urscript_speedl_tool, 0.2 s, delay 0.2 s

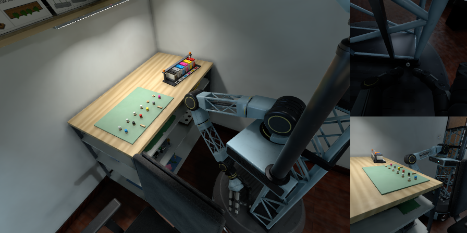R 349 1263 450, 42 68 -60, -79 -5 -61, 19, tips 0 -24 175, 30 122 159, 0 18 177, -30 121 160. Base. Camera 1606, -7 70 71, 100 9 0

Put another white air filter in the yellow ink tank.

speedl(in_tool([0.000, 0.000, 0.000, 0.00, 0.00, 0.00]), a=5)
rq_move(215)
set_thumb([0.000, 0.000, 0.000])
set_index([0.000, 0.000, 0.000])
set_middle([0.000, 0.000, 0.000])
set_ring([0.000, 0.000, 0.000])
set_base([0.000, 0.000, 0.00])
